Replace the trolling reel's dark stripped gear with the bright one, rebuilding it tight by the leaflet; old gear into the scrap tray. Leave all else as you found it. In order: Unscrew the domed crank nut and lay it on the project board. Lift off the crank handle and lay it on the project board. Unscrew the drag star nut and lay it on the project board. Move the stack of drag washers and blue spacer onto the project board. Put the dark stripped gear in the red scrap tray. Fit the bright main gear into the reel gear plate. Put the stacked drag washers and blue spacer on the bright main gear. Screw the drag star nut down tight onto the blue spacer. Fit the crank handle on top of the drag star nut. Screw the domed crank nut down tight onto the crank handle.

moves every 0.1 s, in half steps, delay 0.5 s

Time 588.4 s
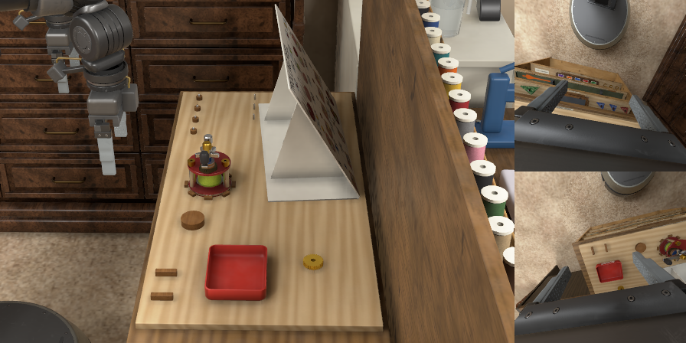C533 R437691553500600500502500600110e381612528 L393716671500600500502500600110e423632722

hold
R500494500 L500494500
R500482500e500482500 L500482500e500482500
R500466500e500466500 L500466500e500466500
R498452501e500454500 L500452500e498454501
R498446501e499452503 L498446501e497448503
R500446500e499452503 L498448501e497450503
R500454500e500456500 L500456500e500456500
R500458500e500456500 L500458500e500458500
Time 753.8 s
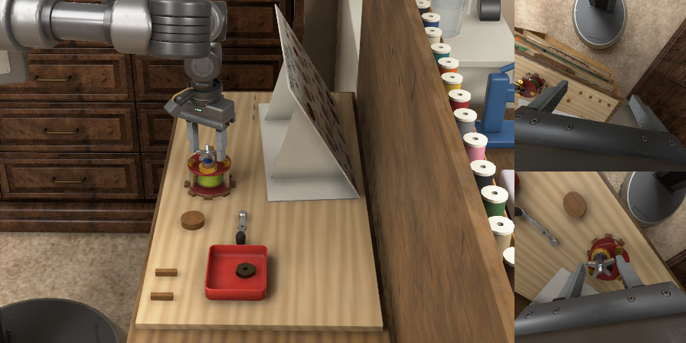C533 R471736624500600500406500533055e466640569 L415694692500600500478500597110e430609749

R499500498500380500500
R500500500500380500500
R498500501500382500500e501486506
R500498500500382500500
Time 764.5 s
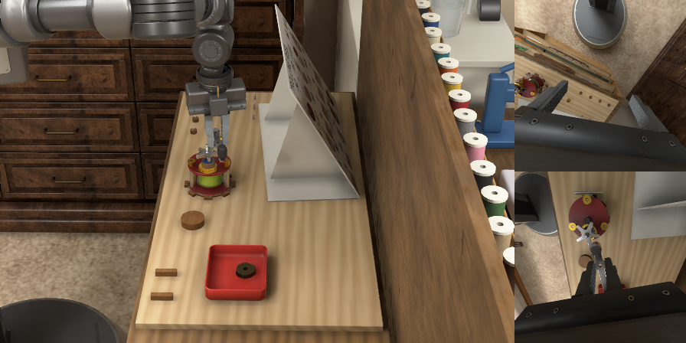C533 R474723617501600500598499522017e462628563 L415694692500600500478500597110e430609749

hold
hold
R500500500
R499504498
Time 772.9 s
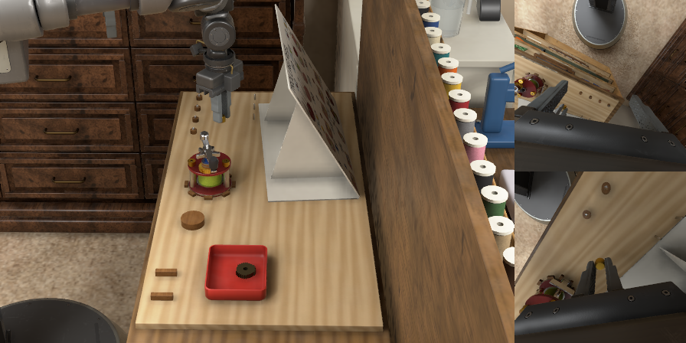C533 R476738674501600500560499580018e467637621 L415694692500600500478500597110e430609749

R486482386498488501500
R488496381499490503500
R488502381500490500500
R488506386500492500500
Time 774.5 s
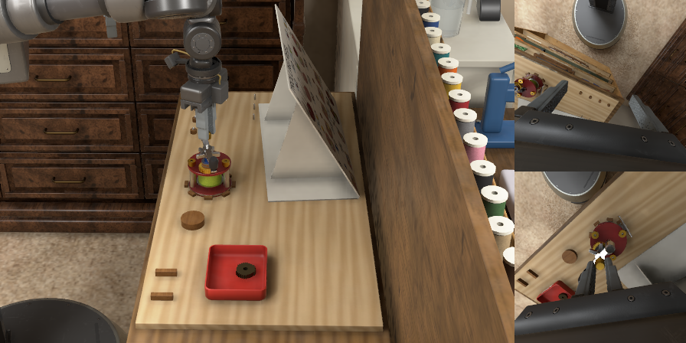C533 R471724624500600500544500590018e464624571 L415694692500600500478500597110e430609749

R500510500e502502504
R498512501
R500512500
R500512500
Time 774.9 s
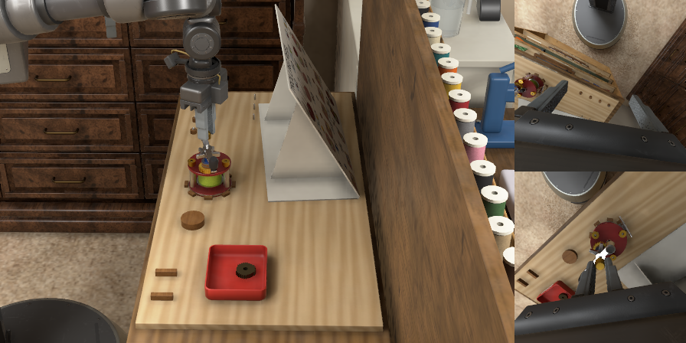C533 R471724623500600500544500590018e464624571 L415694692500600500478500597110e430609749

R500512500
R500512500
R500512500
R500510500
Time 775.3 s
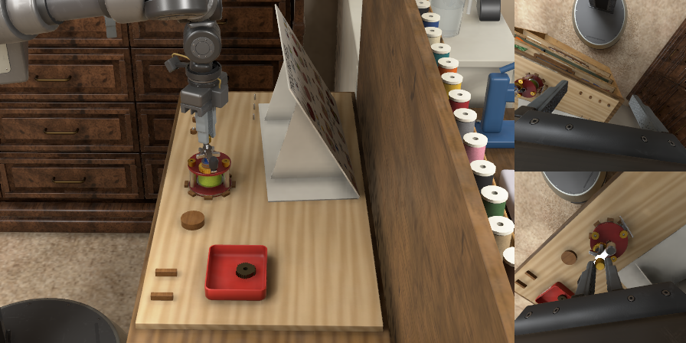C533 R471727623500600500544500590018e465625572 L415694692500600500478500597110e430609749

R500506500
R500500500
hold
hold
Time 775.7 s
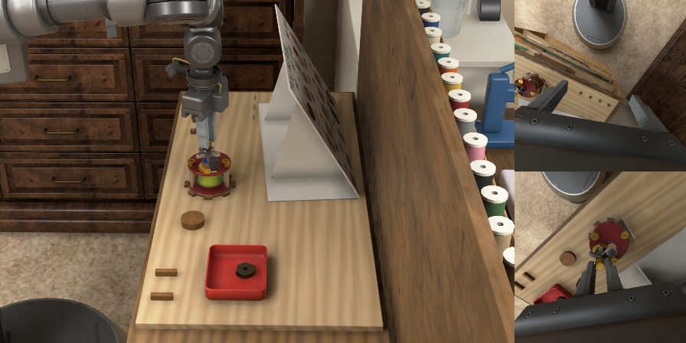C533 R471729623500600500544500590018e465627572 L415694692500600500478500597110e430609749

hold
hold
hold
R500500500500532500500
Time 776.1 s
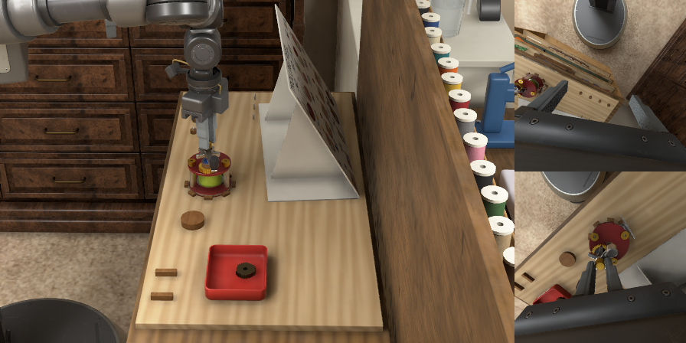C533 R471729623500600500544500590018e465627572 L415694692500600500478500597110e430609749

R500500500500566500500
R500500500500594500500
R500502500502610499500
R500502500502616499500e499510494
R500502500500618500500
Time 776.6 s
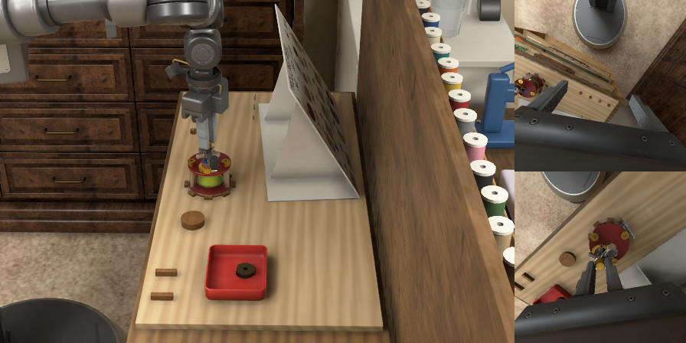C533 R471729623500600500551500586018e465628572 L415694692500600500478500597110e430609749

R500502500500618500500
R500502500500618500500
R500502500500618500500e500512496
R502502499500620500500
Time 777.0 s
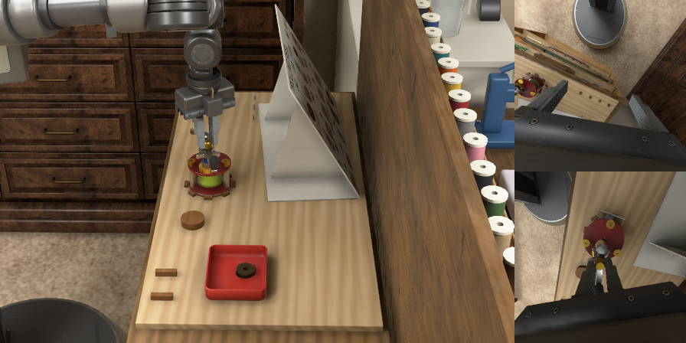C533 R471729623500600500595500531018e465630571 L414694692500600500478500597110e430609749

R502502499500618500500
R502502499500618500500e500508500
R502502499500618500500
R502502499500620500500
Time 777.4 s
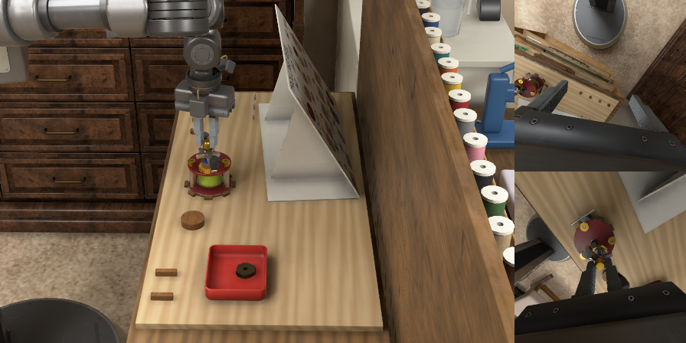C533 R471729623500600500587500450018e465632570 L414694692500600500478500597110e430609749

R502502499500618500500
R502502499500618500500
R502502499500618500500e500508500
R502502499500618500500e501492506
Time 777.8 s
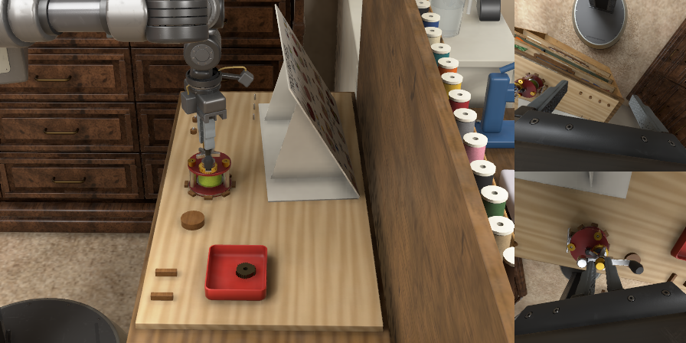C533 R471729623500600500522500402018e465634569 L414694692500600500478500597110e430609749

R502502499498620501500e501486508
R502502499498618501500
R501502497500620500500
R501502497500618500500e499508498
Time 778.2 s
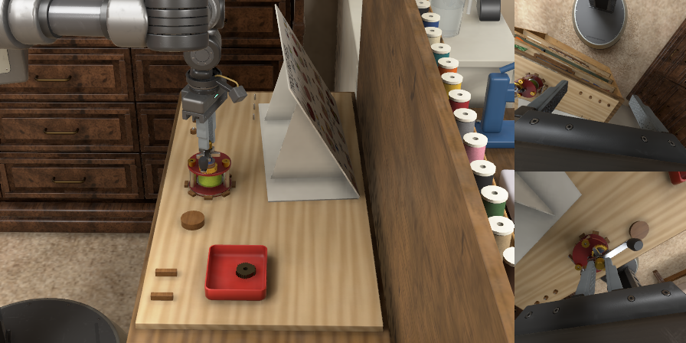C533 R471729623500600501443500418018e465637568 L414694692500600500478500597110e430609749

R501502497500618500500
R501502497498612501500e501488508
R499502498500572500500
hold
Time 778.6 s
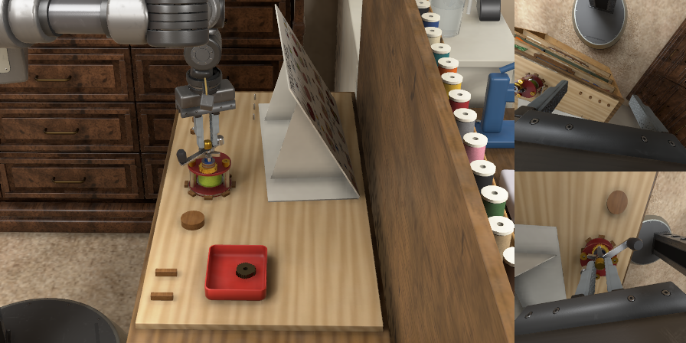C533 R471729624500600500401500488018e465636568 L414694692500600500478500597110e430609749

R499502498500506500500
hold
hold
hold
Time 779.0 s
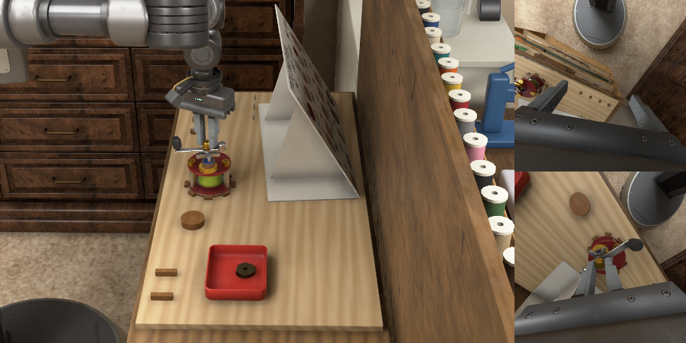C533 R471730624500600500417500556018e465635569 L414694692500600500478500597110e430609749

R499502498498498501510
R501502497498498501504
hold
hold
R500494500
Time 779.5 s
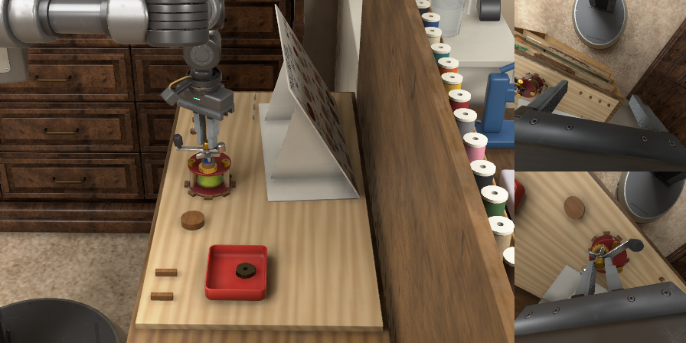C533 R471730624500600501419500558018e465635568 L414694692500600500478500597110e430609749

R498484501
R499480503500482500500
R501486502500452500500e498480501
R502494499500420500500e499482503
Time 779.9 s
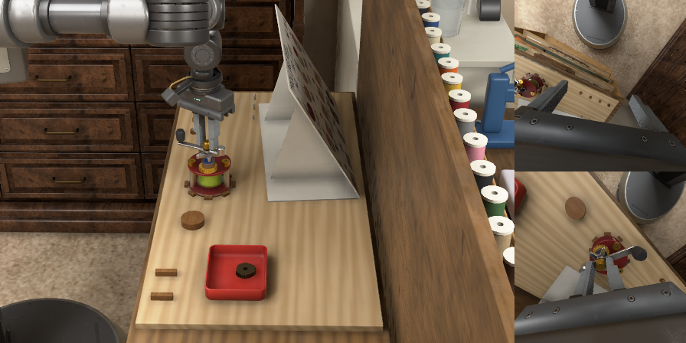C533 R471730623500600500418500557022e465635569 L415694692500600500478500597110e430609749

R500500500500398500500
R500500500500384500500
R500500500500380500500e499488503
R500498500502380499500
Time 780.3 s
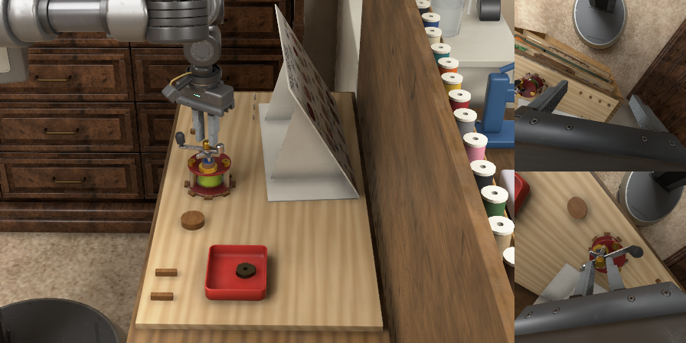C533 R471727623500600500411500545022e465633569 L414694692500600500478500597110e430609749

R498498501500380500500
R498498501500382500500e500488504
R500500500500382500500
R500500500500380500500e499484503
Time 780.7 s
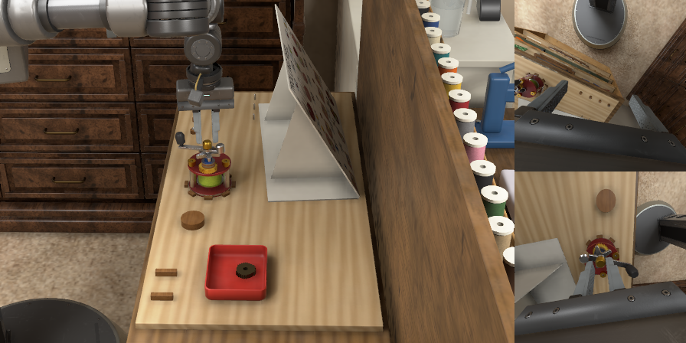C533 R471727623500600500405500470022e465631569 L415694692500600500478500597110e430609749

R500500500500380500500
R499498503500380500500
R500498500500382500500e499484507
R500500500500380500500
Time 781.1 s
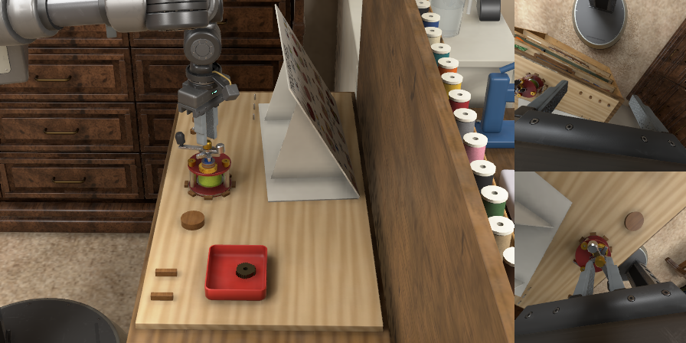C533 R471727623500600500458500409022e465628570 L415694692500600500478500597110e430609749

R500500500500380500500
R500500500500382500500
R500500500502380499500e497486503
R500500500500380500500e499494498
